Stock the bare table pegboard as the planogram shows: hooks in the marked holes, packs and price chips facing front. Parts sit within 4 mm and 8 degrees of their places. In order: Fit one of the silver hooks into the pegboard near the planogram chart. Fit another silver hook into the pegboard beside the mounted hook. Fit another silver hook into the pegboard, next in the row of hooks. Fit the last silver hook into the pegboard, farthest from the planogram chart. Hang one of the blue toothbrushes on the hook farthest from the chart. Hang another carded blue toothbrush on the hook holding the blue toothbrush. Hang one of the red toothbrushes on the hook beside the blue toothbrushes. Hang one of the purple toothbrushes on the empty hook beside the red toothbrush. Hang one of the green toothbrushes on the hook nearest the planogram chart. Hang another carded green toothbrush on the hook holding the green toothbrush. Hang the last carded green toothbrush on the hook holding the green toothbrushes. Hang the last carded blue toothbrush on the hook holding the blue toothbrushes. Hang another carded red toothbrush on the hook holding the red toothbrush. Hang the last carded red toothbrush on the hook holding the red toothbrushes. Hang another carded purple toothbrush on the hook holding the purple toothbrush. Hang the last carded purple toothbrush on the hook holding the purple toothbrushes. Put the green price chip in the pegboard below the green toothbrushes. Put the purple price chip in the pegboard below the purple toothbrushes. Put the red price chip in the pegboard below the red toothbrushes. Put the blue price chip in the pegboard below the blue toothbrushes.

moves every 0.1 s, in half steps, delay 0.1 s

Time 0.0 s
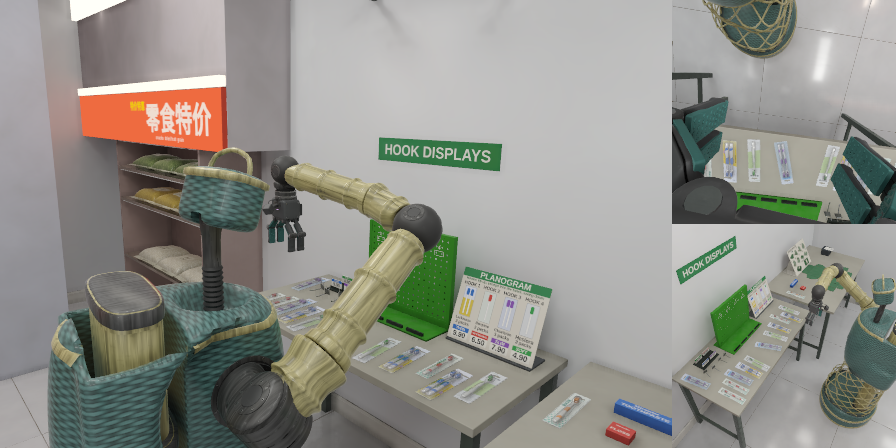C513 R461604612500600500444500583112e545570530

hold
E491510
E470535
E444567
E424591
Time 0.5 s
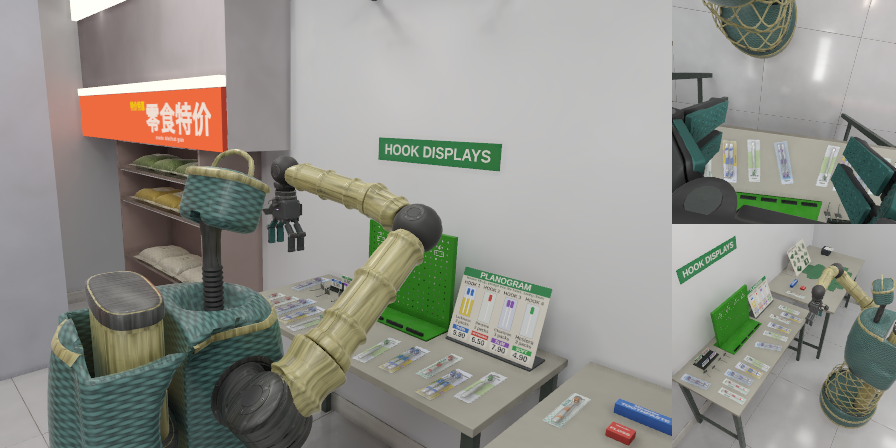C513 R461604612500600500444501583112e545570530

E420596
E433580
hold
hold
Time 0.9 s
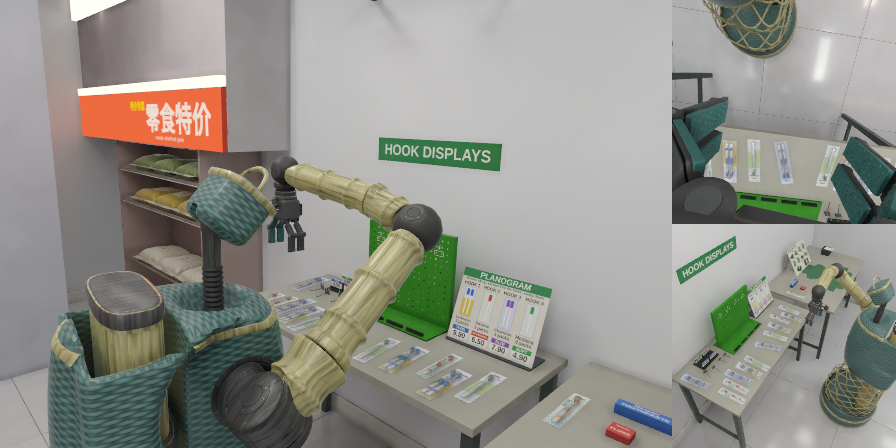C513 R461604612500600500444501583112e545570530

hold
hold
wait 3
R500498500
R500494500e500494500
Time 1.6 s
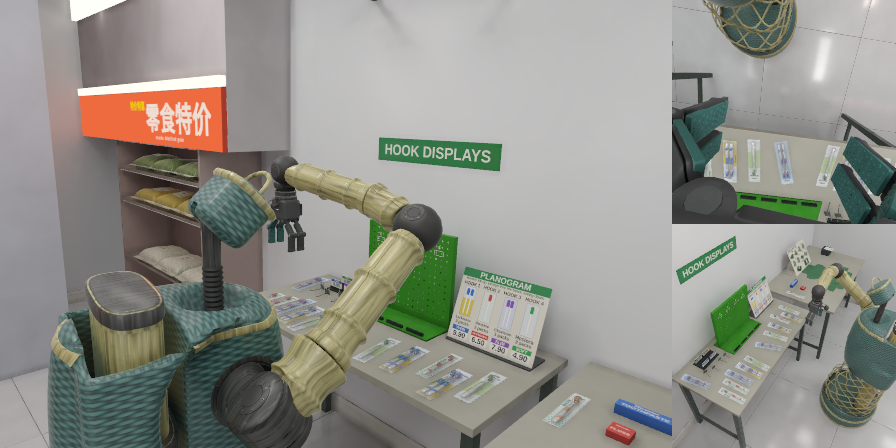C513 R461604612500600500444501583112e545570530

R500484500e500484500
R500474500e500472500
R498464499e500464500
R498456499e500458500
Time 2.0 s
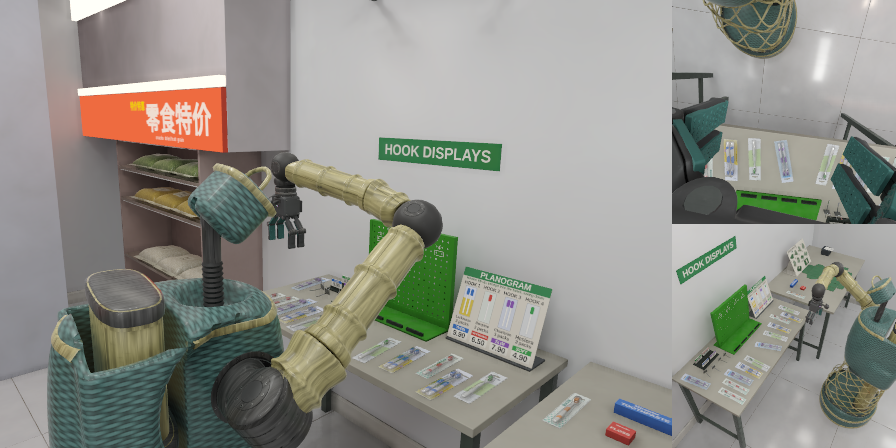C513 R461601612500600499444501583112e544567530

R500450500e498454499
R500448500e498454499
R500454500e500458500
R500456500e500458500
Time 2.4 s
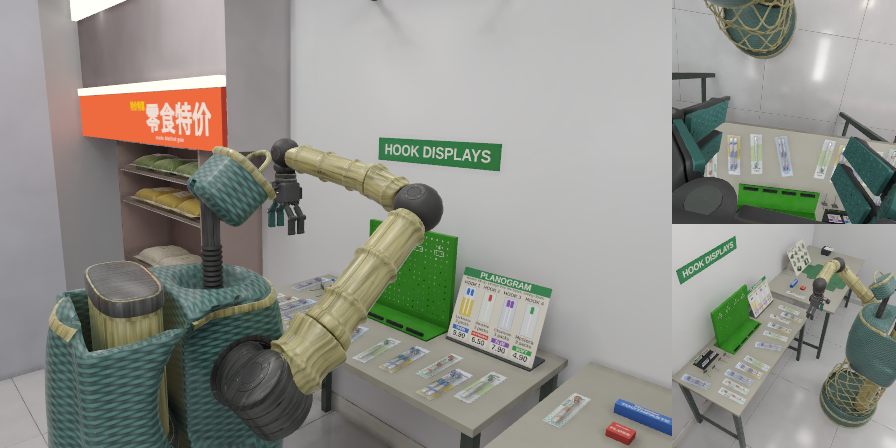C513 R461589612500600500444501583112e544555529

R499460502e500460500
R497460501e500460500
R498462499e500460500
R500460500e500460500
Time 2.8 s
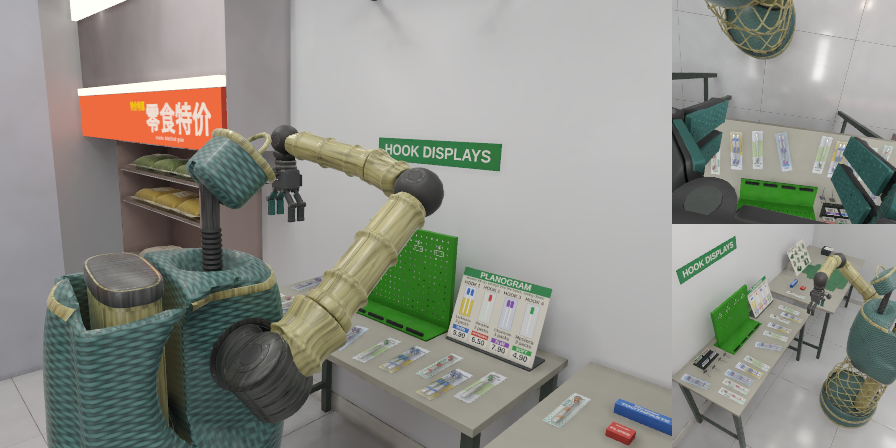C513 R461581612500600500444500583112e544548530

R500460500e500460500
R500458500e500460500
R500462500e500460500
R500460500e500460500
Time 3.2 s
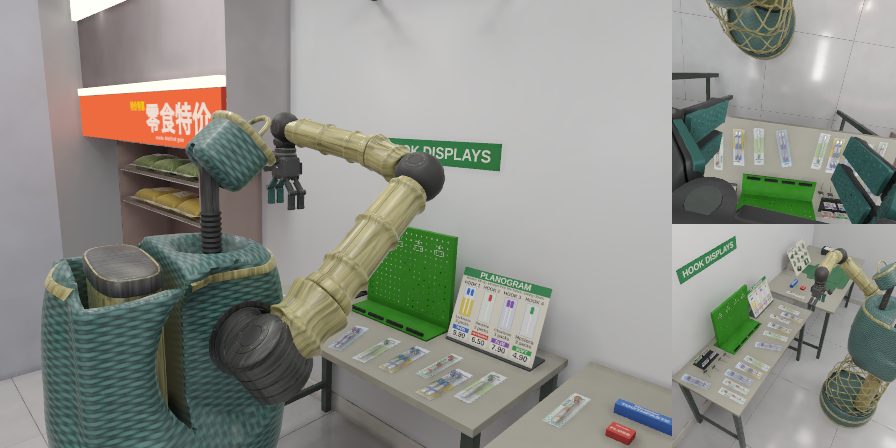C513 R461572612500600499444501583112e544539530

R500458500e500460500
R500462500e500460500
R498462499e500460500
R500460500e500460500
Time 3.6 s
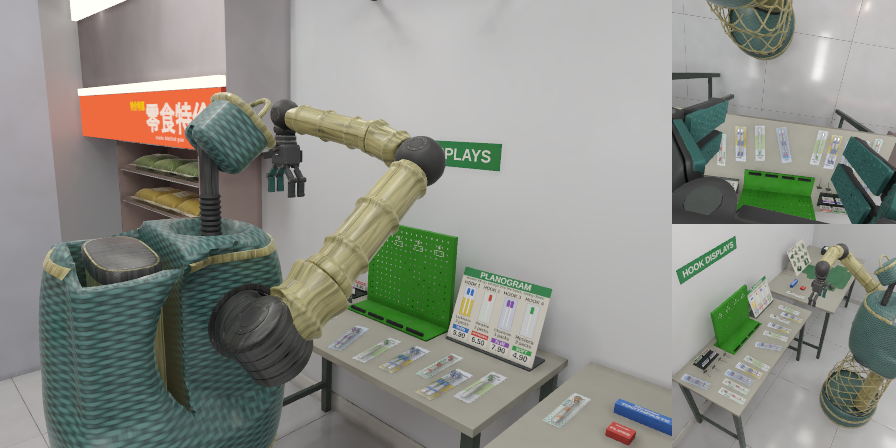C513 R461564612500600500444501583112e544531529

R500460500e500460500
R500460500e500460500
R500462500e500460500
R500462500e502462501
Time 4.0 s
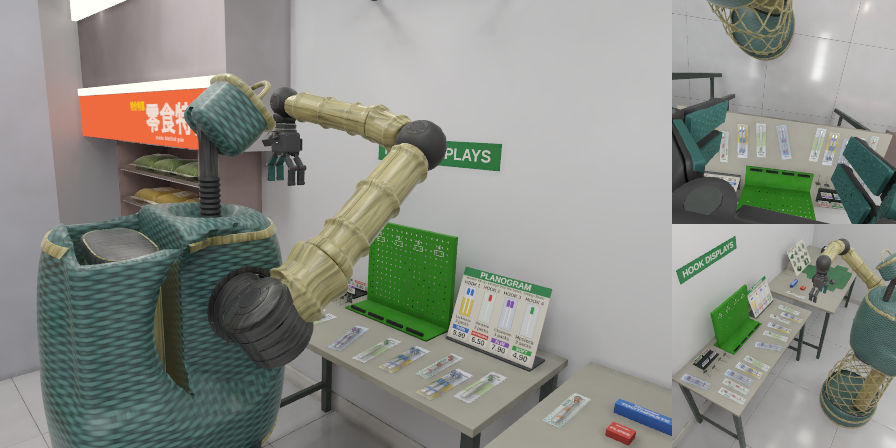C513 R461554612500600500444501583112e544520529

R498466499e502462501
R498474499e503468502
R500486500e502480501
hold
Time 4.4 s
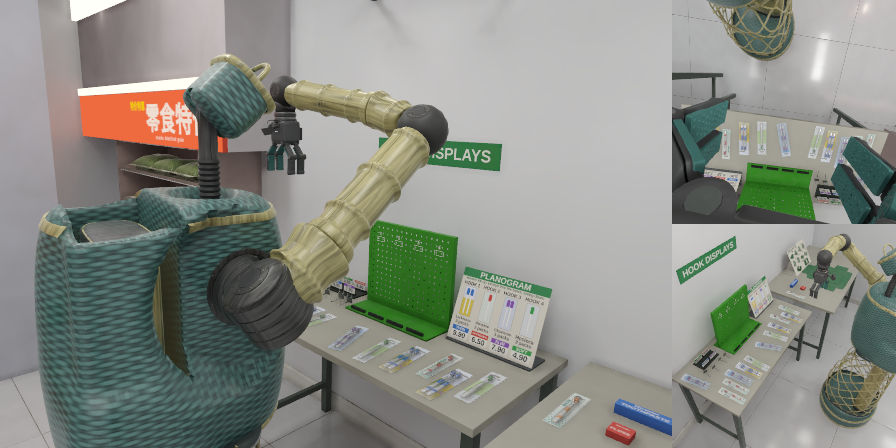C513 R461548612500600500444500583112e544514530

hold
hold
hold
hold
R500498500 B500500501
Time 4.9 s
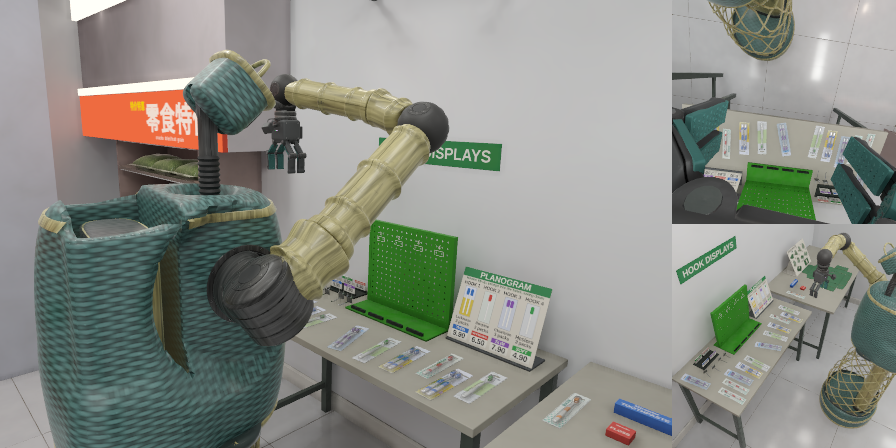C513 R461547612500600500444501583112e545513530

B500500505
B500500512
B500500520
B500500528
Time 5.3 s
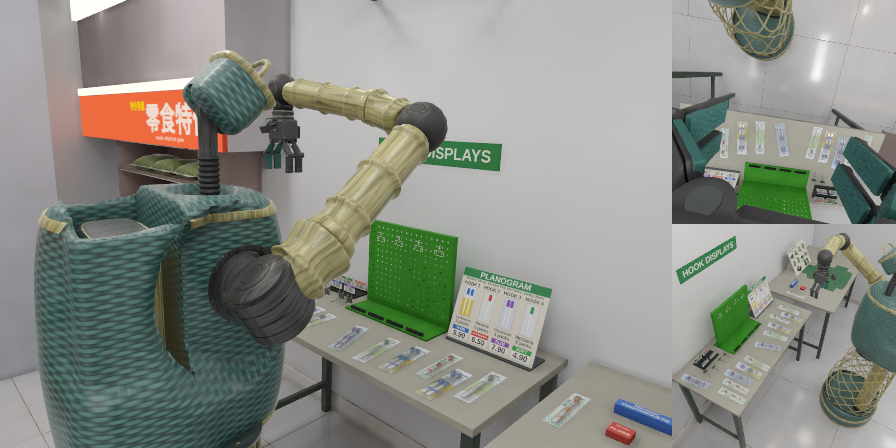C513 R458547613500600500442500582112e544513532

R497500501 B500500535
R497500501 B500500542
B500500549
B500500555
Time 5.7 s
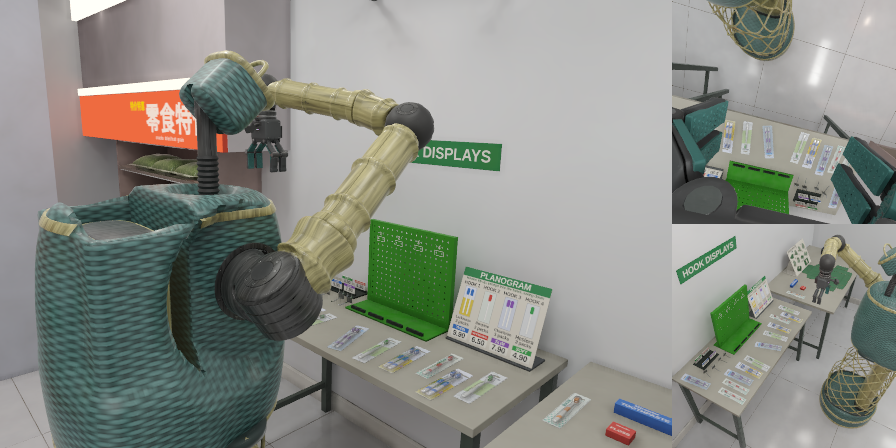C513 R444547616500600500433500575112e539513544

B500500560
R497500500 B500500565
B500500570
B500500574
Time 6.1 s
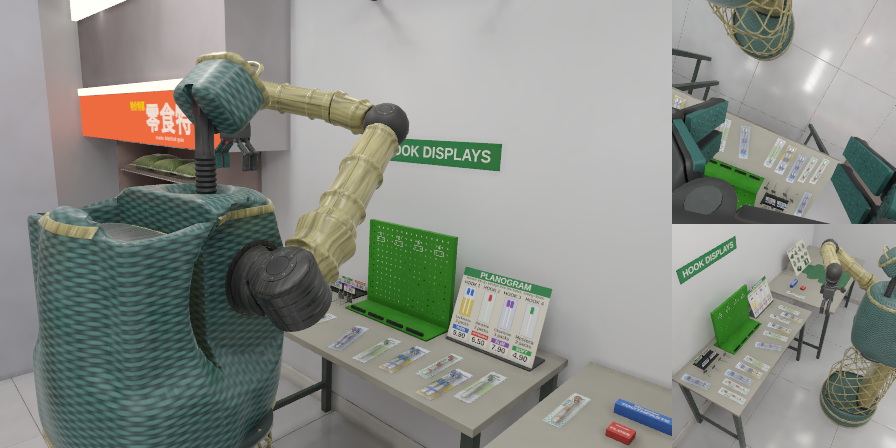C513 R420547618500600500421500561112e528513564

B500500577
B500500580
B500500582
B500500583
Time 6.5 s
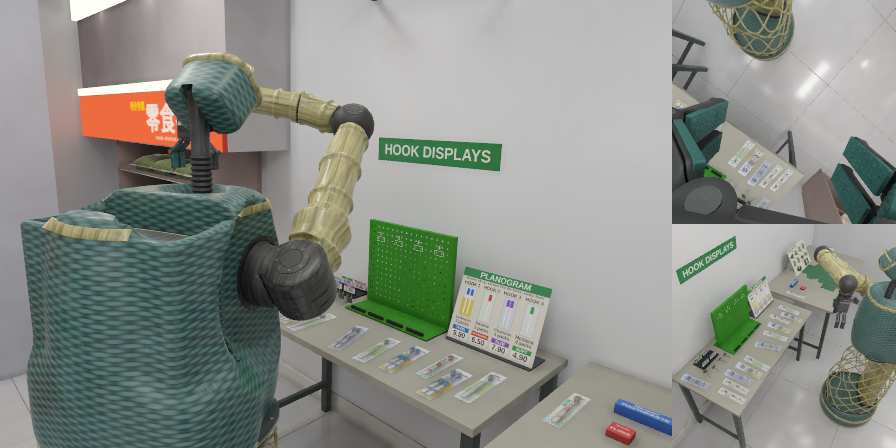C513 R390547614500600500408501540112e508513587

B500500583
B500500583
B500500581
B500500579
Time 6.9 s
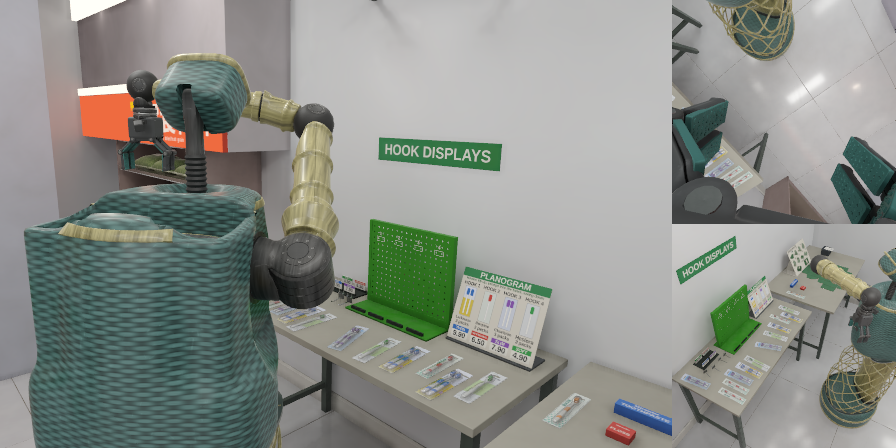C513 R360547603501600500401501516112e481513606

B500500577
B500500574
B500500570
B500500565
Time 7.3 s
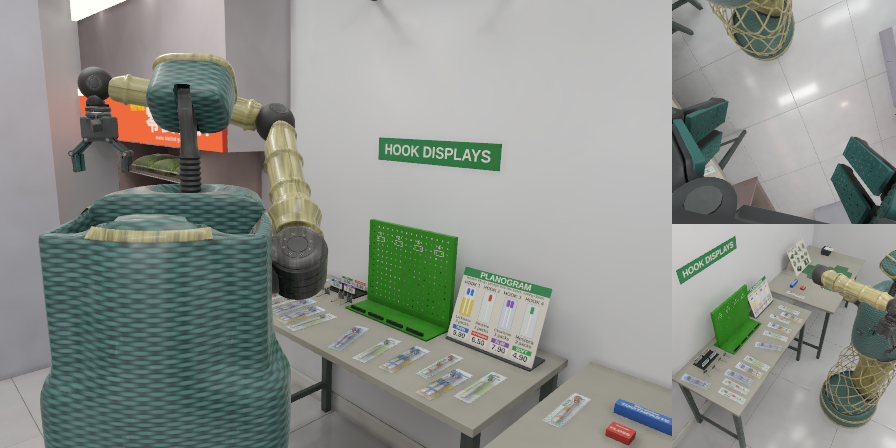C513 R337547586501600500400501493112e453513617

B500500560
B500500555
B500500549
B500500542
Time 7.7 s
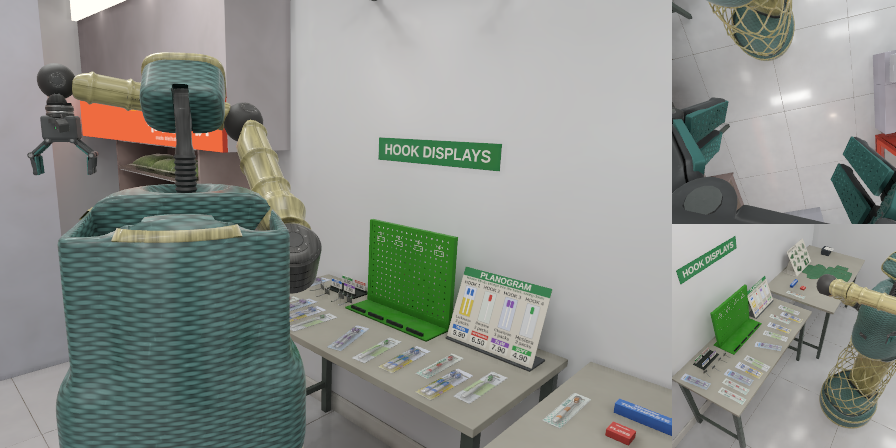C513 R322547569501600500403501475112e429513621

R502498500 B500500535
B500500527
B500500520
R501500502 B500500513
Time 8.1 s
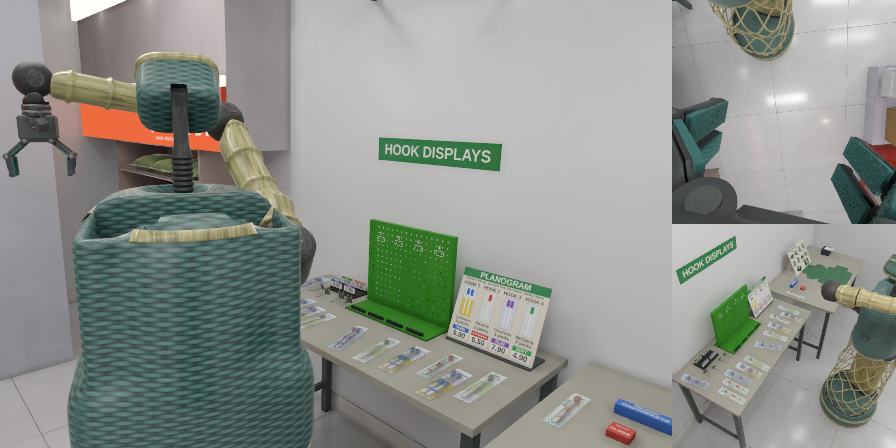C513 R315547559501600500406501466112e415513621

hold
B504500500
B510500499
B518500500
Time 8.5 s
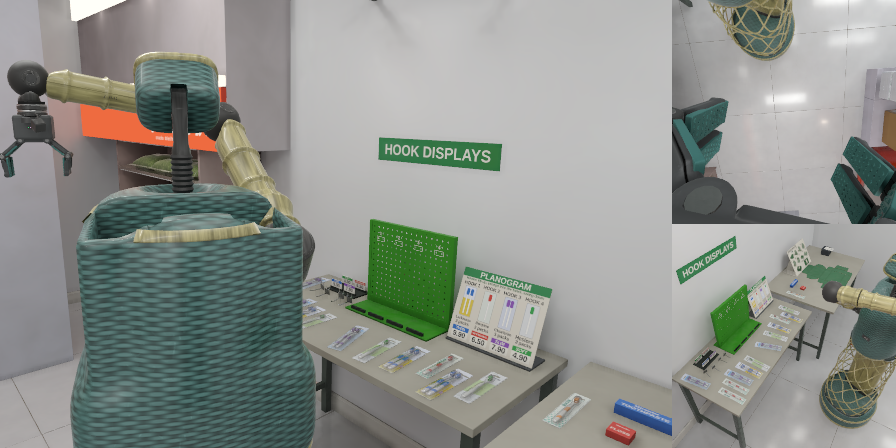C513 R314547558500600500407501464112e412513621

B525500500
B532500500
B538500500
B544500500
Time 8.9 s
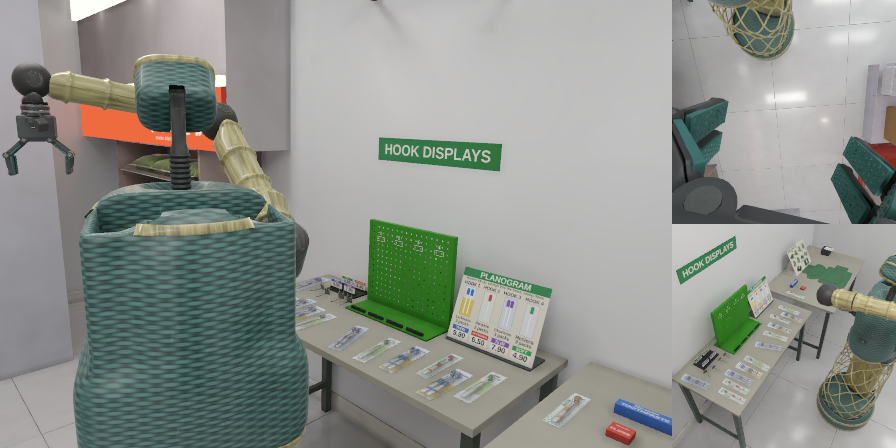C513 R309547569500600500407501464112e409513631

B550500500
B555500500
B560500500
B563500500
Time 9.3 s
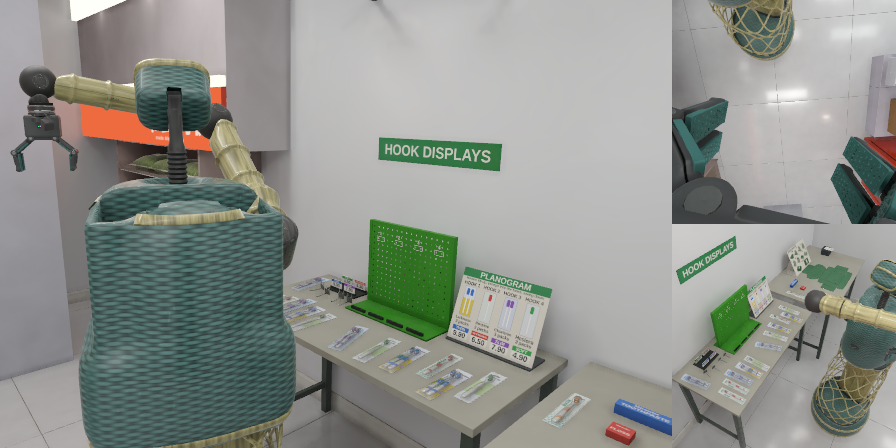C513 R300547594500600500407501464112e399513657

B565500500
B567500500
B569500500
B569500500
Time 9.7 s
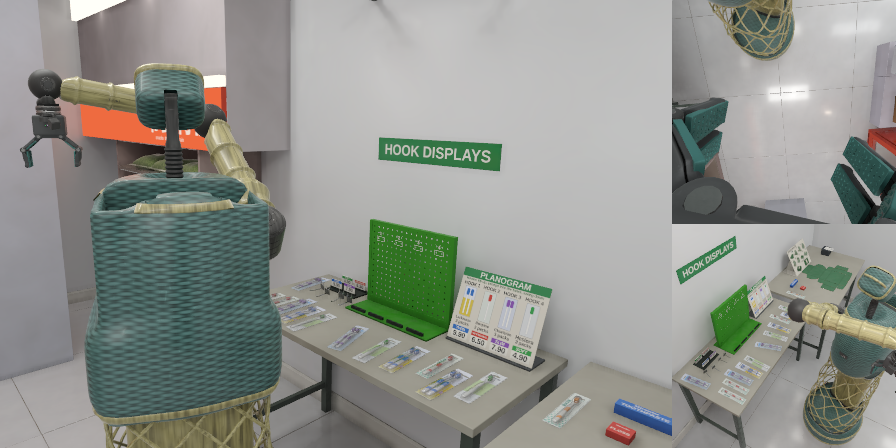C513 R291547618500600500407500464112e391513678

B568500500
B567500500
B565500500
B562500500
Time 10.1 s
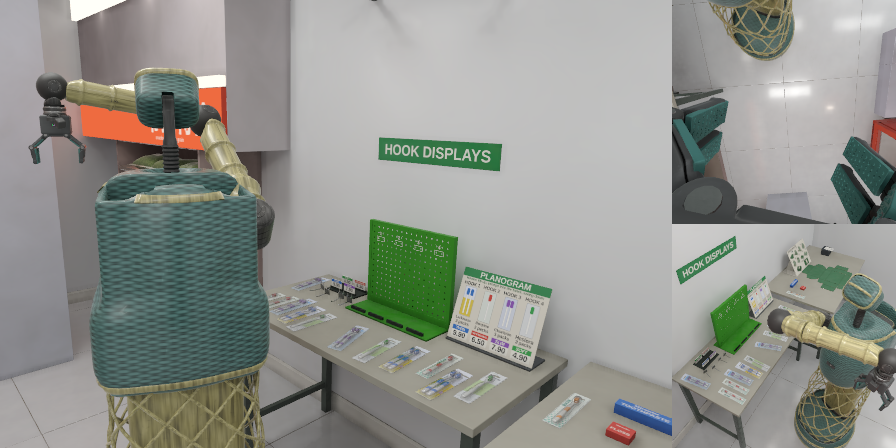C513 R280547645501600500407500464112e380513706

B558500500
B554500500
B548500500
B543500500
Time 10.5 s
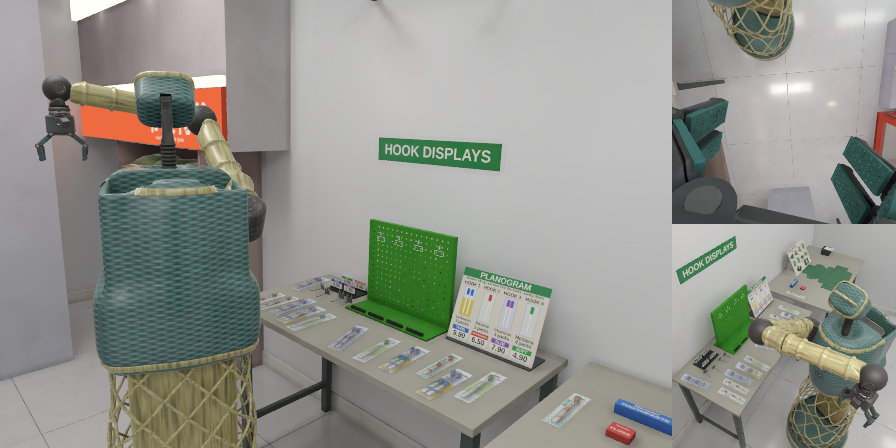C513 R271547669501600500407500464112e371513730

B537500500
B530500500
B523500500
B516500500
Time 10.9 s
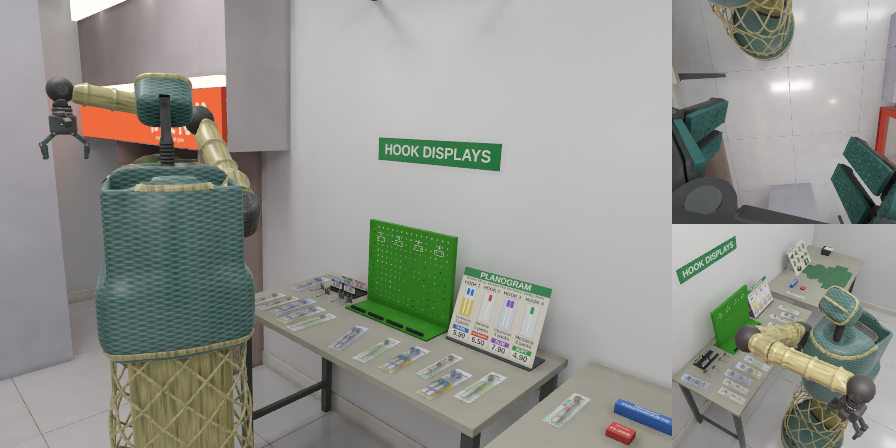C513 R266547683501600500407501464112e365513745

B508500500
B502500498
B500500493
B500500485
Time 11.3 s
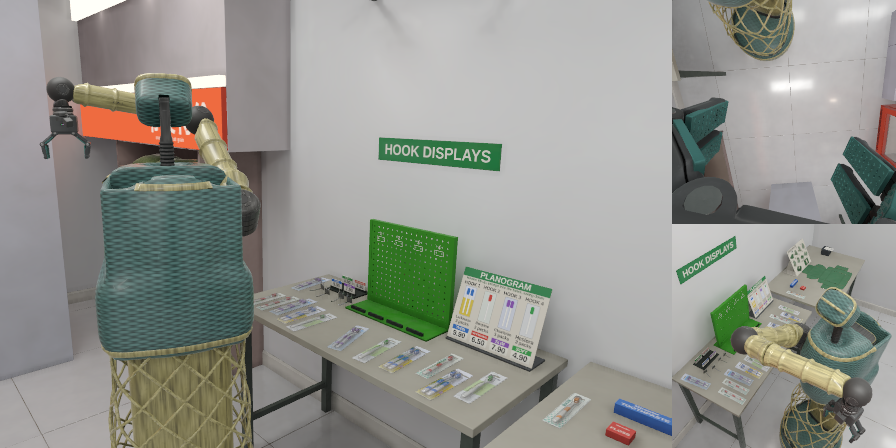C513 R265547686501600500407501464112e364513749

B500500477
B499500469
R502500501 B499500462
R502498499 B500500455
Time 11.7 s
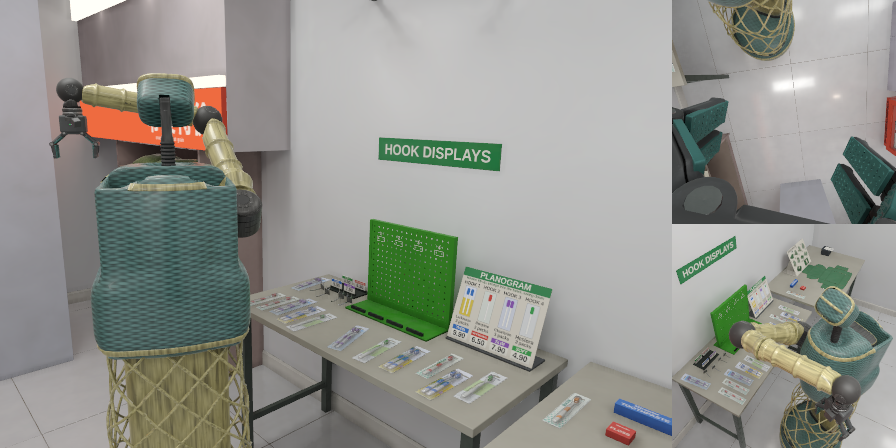C513 R272547696501600500404501473112e376513749

B500500448
B500500442
R502500500 B500500437
B500500432
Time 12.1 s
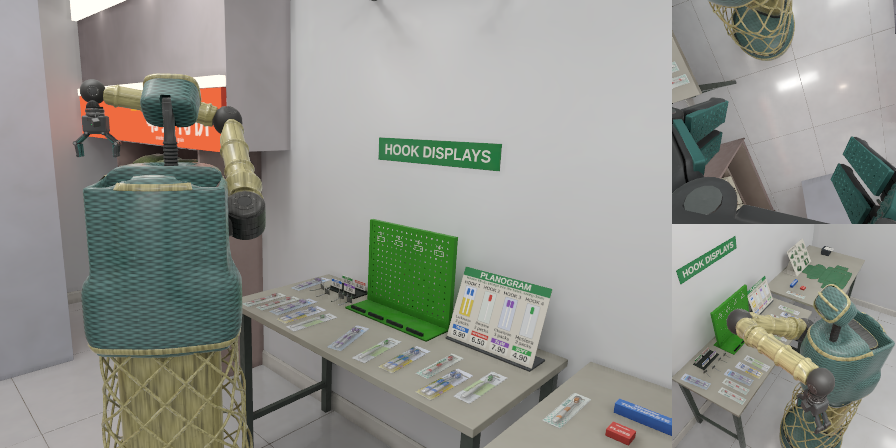C513 R284547710501600500401501488112e392513748

B500500428
B500500424
B500500421
B500500419
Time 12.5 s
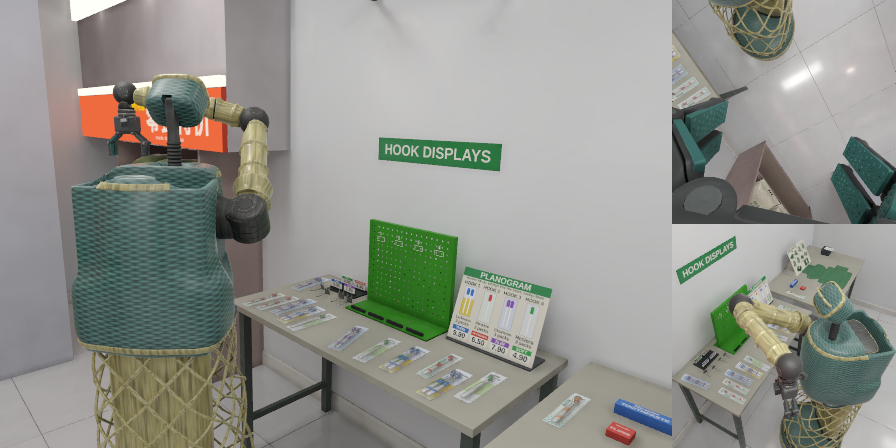C513 R306547728501600500401501510112e420513741

B500500417
B500500417
R500500500 B500500418
B500500420
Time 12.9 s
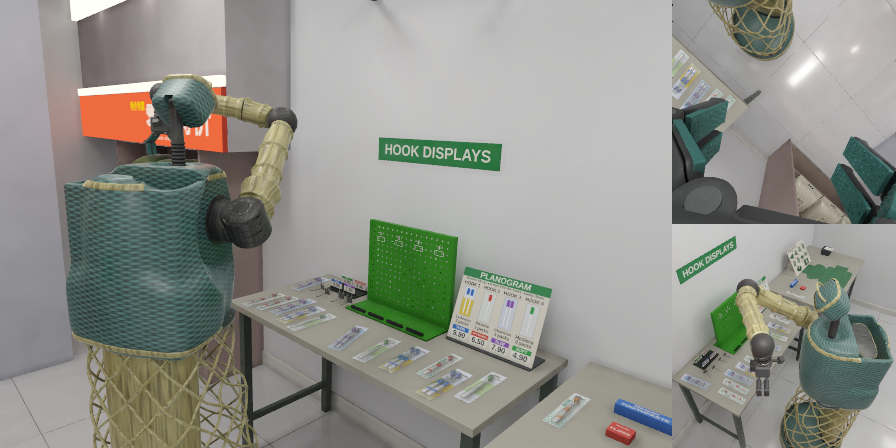C513 R339547742500600500407500538112e454513720

B500500421
B500500423
B500500426
B500500430
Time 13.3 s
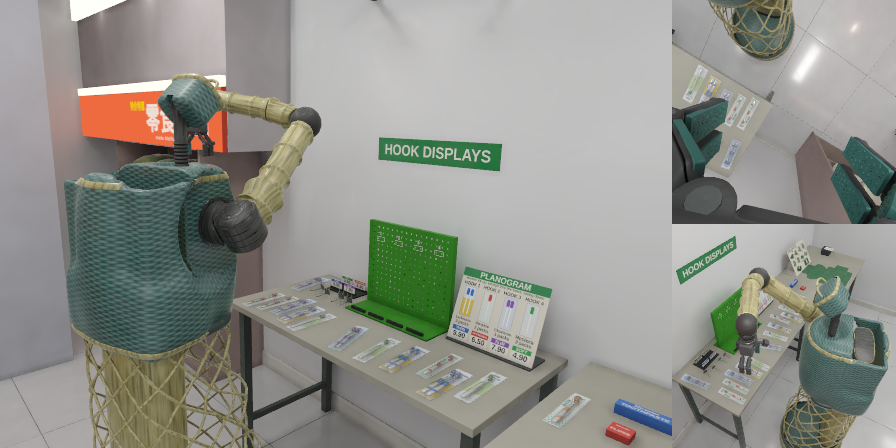C513 R368547747500600500419500558112e475513699

B500500435
B500500441
B500500447
R497500500 B500500453
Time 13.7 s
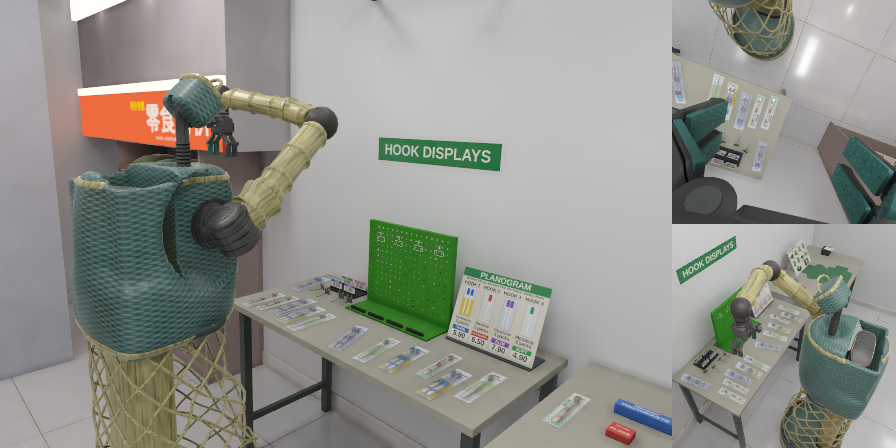C513 R391547745500600500431500572112e488513678

B500500460
B500500467
B500500474
B500500482
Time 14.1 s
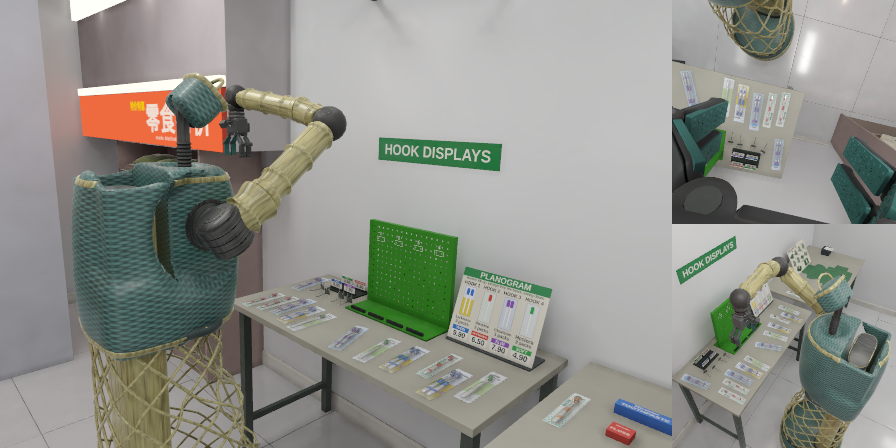C513 R404547743500600500439500579112e493513666

R497500501 B500500490
hold
hold
hold
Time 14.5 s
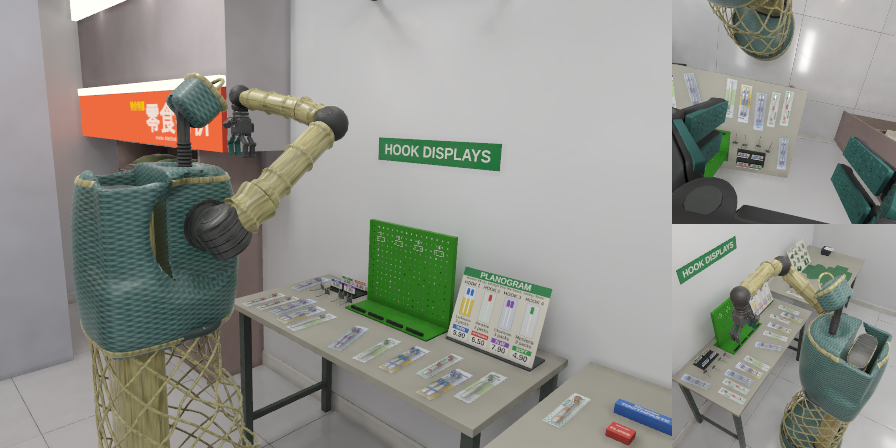C513 R406547742500600500440500580112e494513664

hold
hold
hold
R502504504500504500500
R507508507501508498500
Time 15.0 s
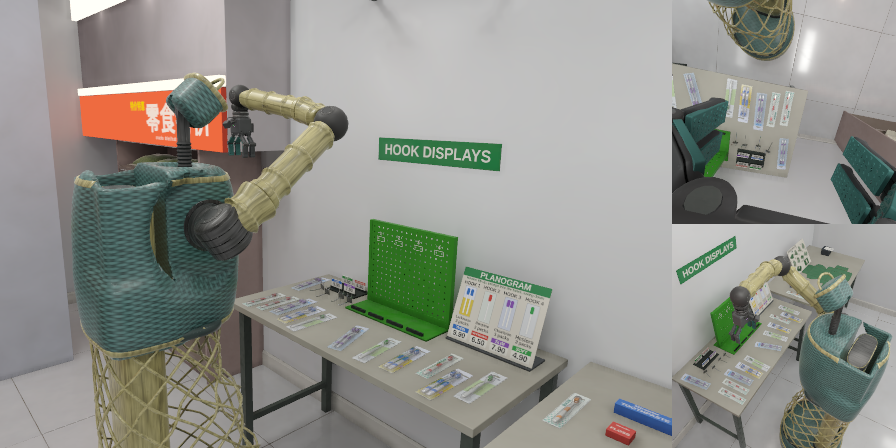C513 R406547743500600500441501581112e494513664

R513512509503512499500
R516518513503516499500e510510499
R519522515503522499500e512512501
R523528520503526499500e511510498
